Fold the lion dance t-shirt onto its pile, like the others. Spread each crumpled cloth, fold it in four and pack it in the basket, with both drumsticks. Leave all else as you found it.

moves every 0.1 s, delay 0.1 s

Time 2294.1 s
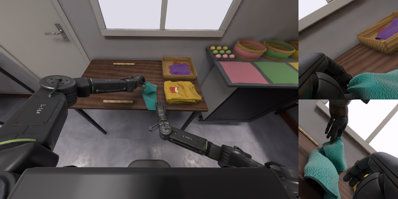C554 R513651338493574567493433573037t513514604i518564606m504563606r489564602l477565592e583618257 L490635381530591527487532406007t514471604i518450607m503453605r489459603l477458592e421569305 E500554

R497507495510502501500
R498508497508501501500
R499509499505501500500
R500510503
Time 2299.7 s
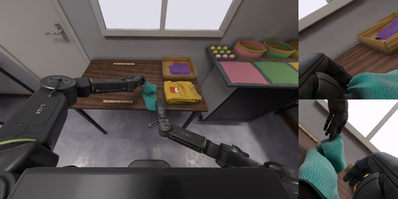C554 R513650341495576565494435576037t513514604i518564606m504563606r489564602l477565592e582619258 L490635381530591527487532406007t514471604i518450607m503452605r489459603l477458592e421569305 E500554

R497500506
R495500505e495499508
R494500503
R493500502t500501501
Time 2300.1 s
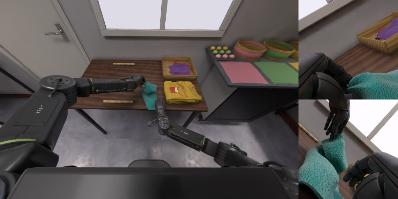C554 R512650343495576564494436576037t513514604i518564606m504563606r489564602l477565592e581619260 L490635381530591527487532406007t514471604i518450607m503452605r489459603l477458592e421569305 E500554

R492500501
R492499500
Rt500499500
hold
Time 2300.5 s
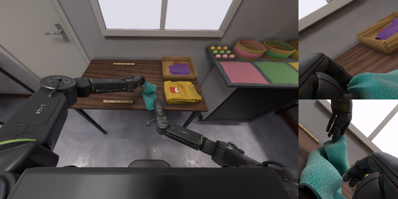C554 R510650344495576564495436576035t513516605i518564606m504563606r489564602l477565592e579619261 L490635381530591527487532406007t514471604i518450607m503452605r489459603l477458592e421569305 E500554

R498499499
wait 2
Rt500499500
hold
R501499497
R502499495
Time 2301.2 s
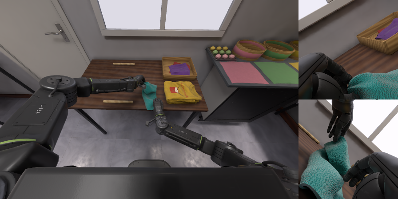C554 R509650344495576564494436576036t512515605i518564606m504563606r489564602l477565592e578619261 L490635381530591527487532406007t514471604i518450607m503452605r489459603l477458592e421569305 E500554

R504498493t500498500
R504498492t500498500
R503499492
R502499492t500501500
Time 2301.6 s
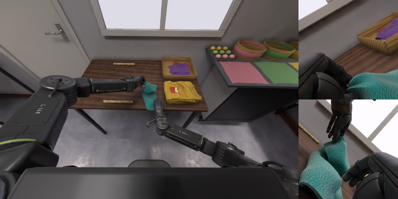C554 R510650343495576564494436576037t512514605i518564606m504563606r489564602l477565592e579619260 L490635381530591527487532406007t514471604i518450607m503452605r489459603l477458592e421569305 E500554

R501499492
R500499491
R500500491
R499500491501500500500
